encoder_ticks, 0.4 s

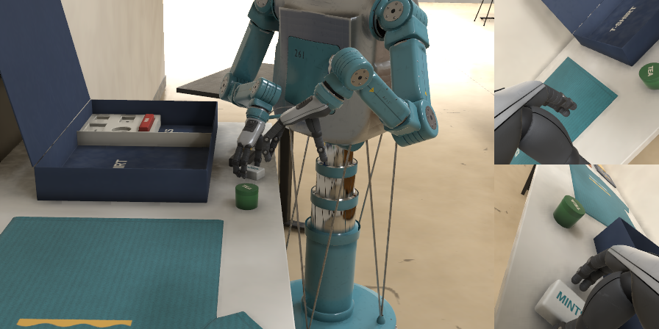R joints 17 22 -63 123 -8 -83 49, 323 -28 24, 0 0 -100, 95 31 0, 59, tips 15 10 124, 21 84 125, 4 84 125. L joints 35 34 3 99 60 -99 -32, 500 330 203, 0 0 -100, -71 71 0, 96, tips 15 12 123, 21 -106 124, 4 -106 125. Torso joints 344. Base. Camera 1482 1322 690, -61 -72 -34, -77 64 2
2243,2297,1327,3448,1961,1100,2607,59,15,10,124,21,84,125,4,84,125,2451,2430,2088,3174,2726,923,1685,96,15,12,123,21,-106,124,4,-106,125,344,0,0,2048

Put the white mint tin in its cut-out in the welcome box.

2243,2296,1327,3447,1961,1101,2607,40,15,22,124,21,73,125,4,74,125,2451,2430,2088,3174,2726,923,1685,96,15,12,123,21,-106,124,4,-106,125,344,0,0,2048
